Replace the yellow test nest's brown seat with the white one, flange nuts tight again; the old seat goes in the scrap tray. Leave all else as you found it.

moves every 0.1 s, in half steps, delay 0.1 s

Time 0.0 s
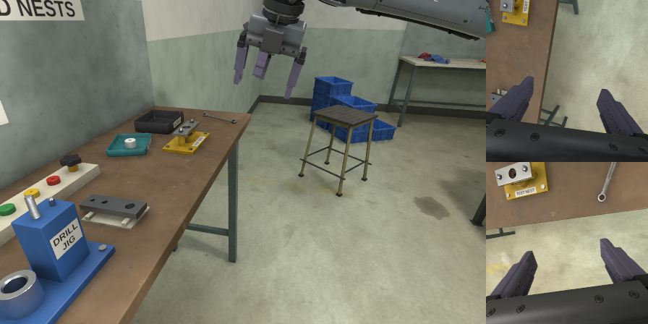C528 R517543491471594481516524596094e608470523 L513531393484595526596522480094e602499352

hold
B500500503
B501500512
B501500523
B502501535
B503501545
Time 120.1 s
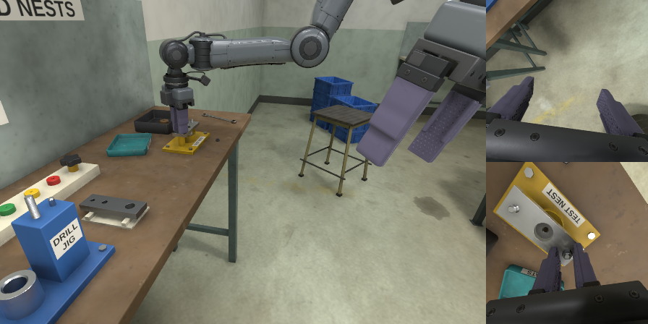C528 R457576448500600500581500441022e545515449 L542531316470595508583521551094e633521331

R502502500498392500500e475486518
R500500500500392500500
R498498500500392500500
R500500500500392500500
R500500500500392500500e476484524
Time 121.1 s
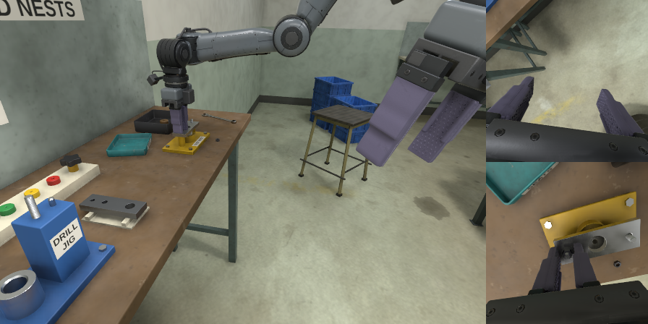C528 R457576448500600500512500599022e535509457 L542531316470595508583521551094e633521331

R498500500500478500500e502500498
R500500500
hold
hold
hold
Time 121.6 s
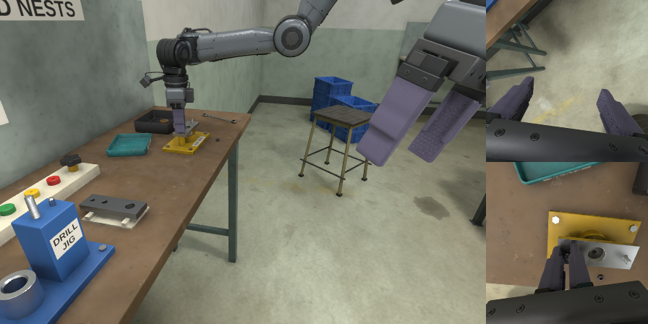C528 R457576448500600500493500600012e536509456 L542531316470595508583522551094e633521331

hold
R500500500500546500500
R500500500500594500500
R500500500500608500500
R500500500500608500500
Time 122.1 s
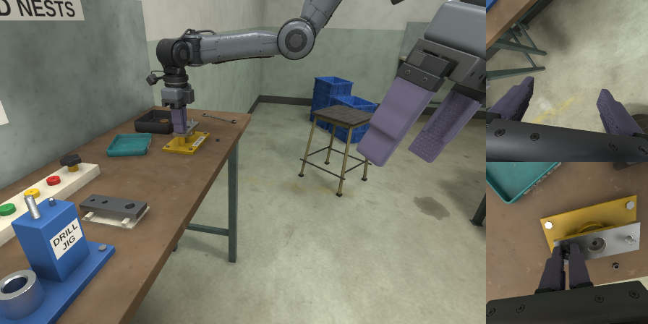C528 R457576448500600500547500588012e540512452 L542531316470595508583521551094e633521331

R500500500500610500500
R500500500500610500500
R500500498500610500500
R500500498500610500500
R500500498500610500500
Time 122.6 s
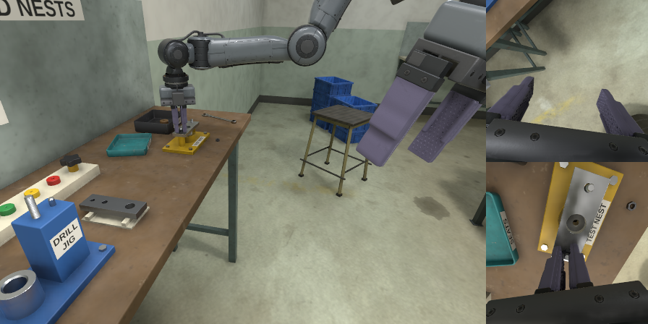C528 R457576449500600500600500493012e545515448 L542531316470595508583521551094e633521331

R498500498500608500500
R498500498500608502500
R498500498500608502500
R498500498500610500500
R498500500500610500500
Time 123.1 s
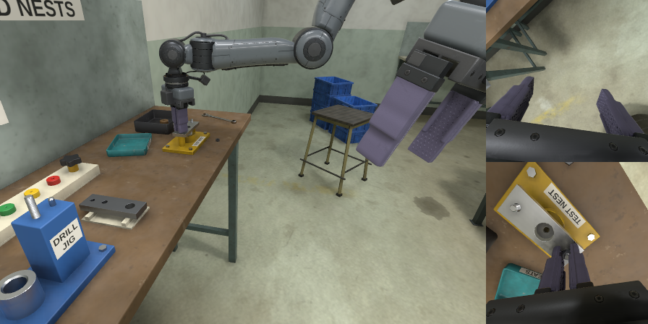C528 R457576448500600500544500410012e548516446 L542531316470595508583521551094e633521331

R498500500500610502500
R496500500500610502500
R496500500500608500500
R496502500500606500500
R496502500500608500500
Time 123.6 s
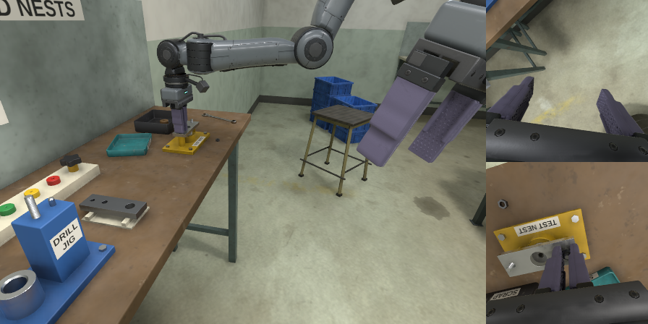C528 R457576448500600500453500412012e546515445 L542531316470595508583521551094e633521331

R498502502500608502500
R498502502500608502500
R498502502500608500500e470486480
R498502502500608500500
R498502502500608500500
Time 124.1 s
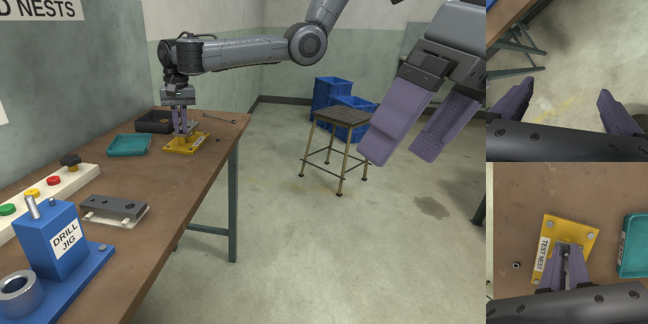C528 R457576448500600500400500508012e540512440 L542531316470595508583522551094e633521331

R498502502500608500500
R498502502502608500500e476484478
R500502502502608500500e491494491
R500502502500608500500e498500498
R500502502500608500500e498498496
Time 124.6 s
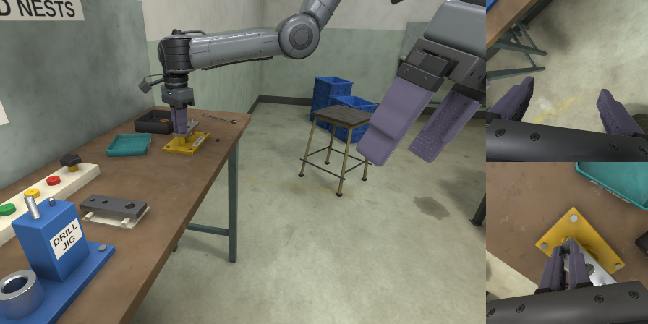C528 R457576448500600500456500590012e535509436 L542531316470595508583522551094e633521331

R500502502500600500510e498498496
R500502502500562500500
R500500500500522500500
hold
hold
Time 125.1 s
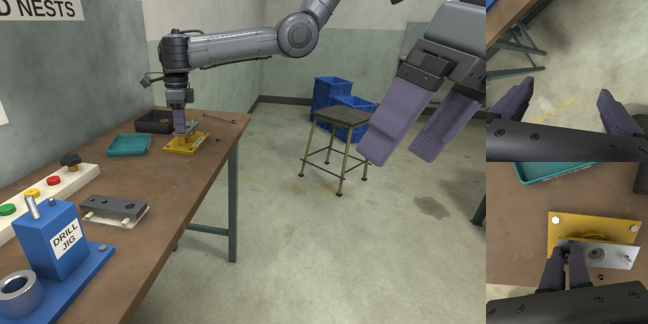C528 R457576449500600500494500600022e534509435 L542531316470595508583521551094e633521331

R500500500
hold
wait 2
R500500500500454500500
R500500500500408500500
R502502502500392500500
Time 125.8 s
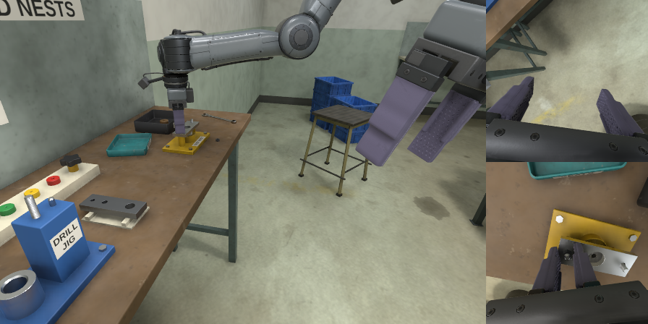C528 R457576448501600500450500587022e537510438 L542531316470595508583521551094e633521331

R500500500500390502500
R498498500500392502500
R500500500500394500500
R500500500498392500500
R500500500498392500500
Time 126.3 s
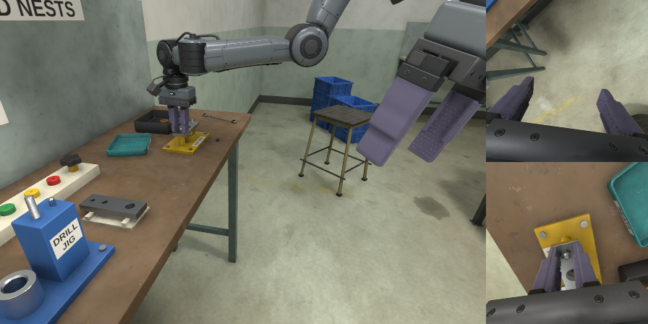C528 R457576448500600500400500500022e544514443 L542531316470595508583521551094e633521331

R500500500500392500500
R500500500500392500500
R500500500498392500500
R500500500498392500500
R500500500500392500500
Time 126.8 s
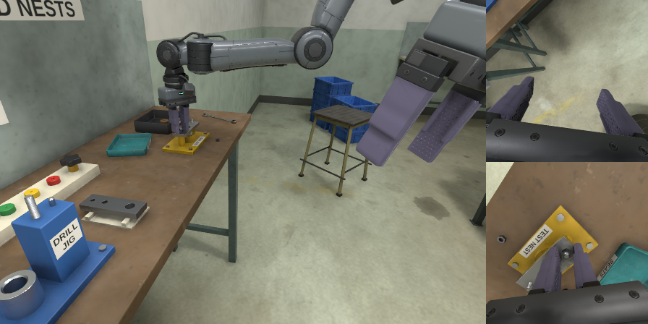C528 R457576448500600500442500419022e547516446 L542531316470595508583521551094e633521331

R500500500500392500500
R500498500500392500500
R500498500500392500500
R498500500498392500500
R498500500498392500500
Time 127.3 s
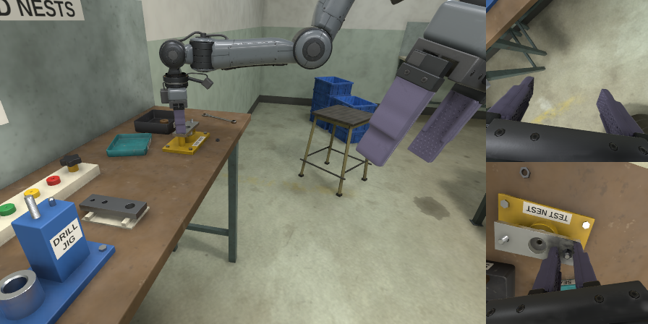C528 R457576449500600500550500414022e547516447 L542531316470595508583521551094e633521331

R500500500500394500500
R502500500500392500500e479490514
R500500500500392500500
R498500500500392500500
R500500498500392500500
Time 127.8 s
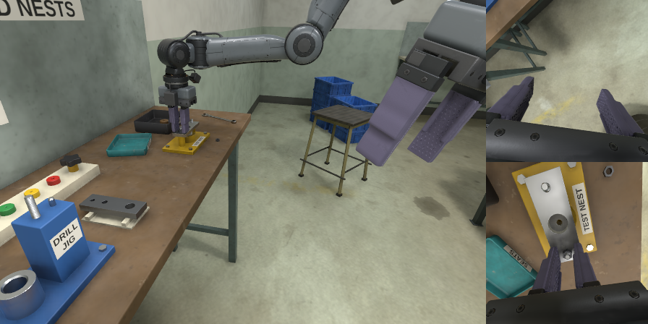C528 R457576448500600500600500500022e542513451 L542531316470595508583522551094e633521331

R500500500500392498500
R500500502500392498500
R500498500498392500500e478484522
R502500500498394500500e491494509
R502502500500392500500e498498500
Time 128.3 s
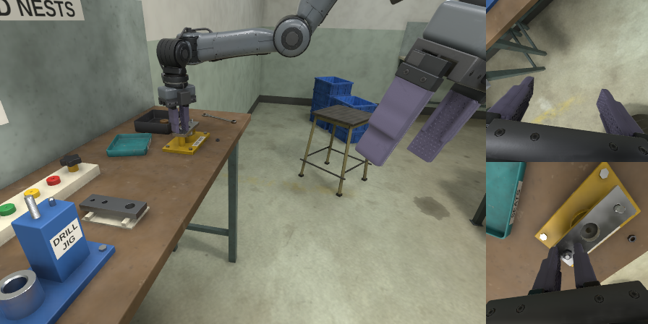C528 R457576448500600500550500587022e536509457 L542531316470595508583521551094e633521331

R500500500500392500500e500498500
R498498500500402500478e498498502
R500500500500438500500
R500500500500478500500
hold
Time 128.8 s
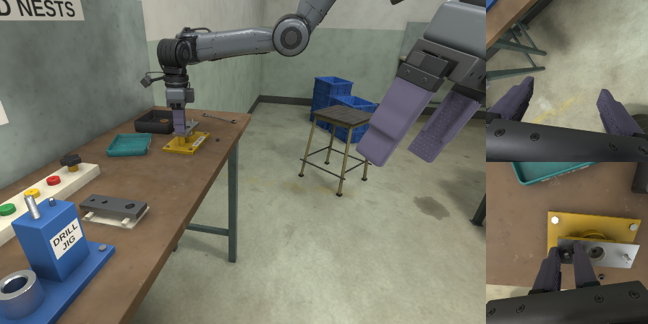C528 R457576449500600500493500600018e535509458 L542531316470595508583521551094e633521331

hold
hold
hold
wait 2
R500500500500546500500
R500500500500592500500e528520470
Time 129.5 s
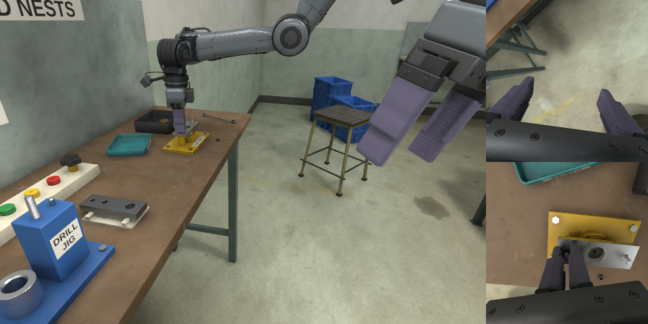C528 R457576448500600500508500600012e536510456 L542531316470595508583522551094e633521331

R500500500500608500500
R500500500500608500500
R500500500500608500500
R500500500500610500500
R500500500500610500500
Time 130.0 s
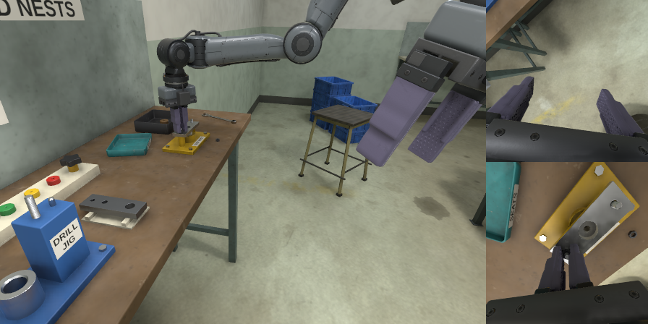C528 R457576449500600500589500545012e543514450 L542531316470595508583521551094e633521331

R500500498500610500500
R500500498500608500500
R498500498500608500500
R498500498500610500500
R498502500500610502500
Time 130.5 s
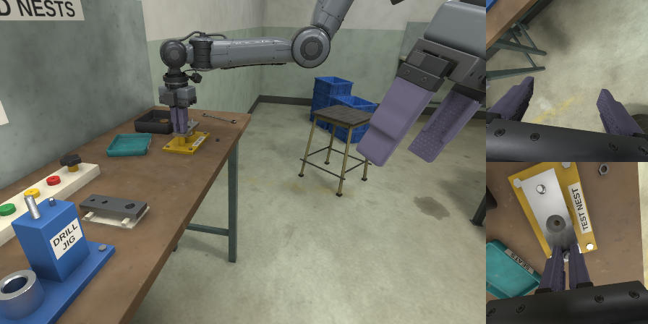C528 R457576449501600500577500436012e547516447 L542531316470595508583521551094e633521331

R498502500500608502500
R498502500500608502500
R498502500500610502500
R498502500500610502500
R498502500500608502500
